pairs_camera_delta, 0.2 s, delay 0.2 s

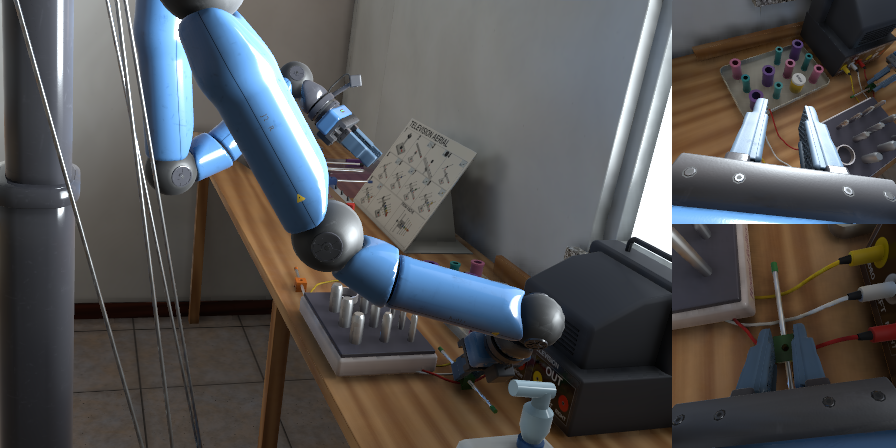R 217 242 1201, -29 48 83, 95 2 33, 21. L 72 -139 1487, 70 71 -3, -30 26 -92, 34. Base. Camera 610, 12 -94 -31

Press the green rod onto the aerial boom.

R: position x=+10 y=-45 z=-31 rotation rx=-1.5 ry=+13.8 rz=+4.7 grip=-20 | L: position x=+0 y=+0 z=+0 | base forward=+0 left=+0 turn_left=+0.0
